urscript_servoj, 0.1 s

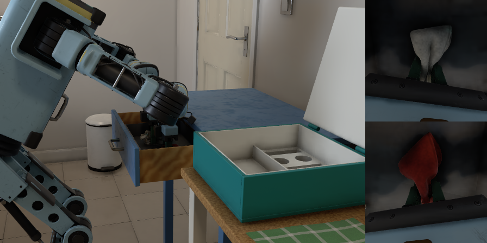R joints 89 31 -91 108 60 -83 80, 415 -107 27, 0 0 -100, -2 -100 0, 21. L joints 94 28 -97 107 63 -79 82, 408 88 26, -1 0 -100, -1 -100 0, 20. Torso joints 369. Base. Camera 38 -1456 559, 29 92 -28, 95 -30 1
servoj([1.5540, 0.5415, -1.5815, 1.8769, 1.0393, -1.4439, 1.3919]) # right
rq_move(207) # right
servoj([1.6393, 0.4885, -1.6937, 1.8634, 1.0915, -1.3788, 1.4321]) # left
rq_move(209) # left
set_torso([0.369])
set_base([0.000, 0.000, 0.0000])

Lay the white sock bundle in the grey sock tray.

servoj([1.5562, 0.5356, -1.5835, 1.8726, 1.0408, -1.4523, 1.3938]) # right
rq_move(114) # right
rq_move(116) # left
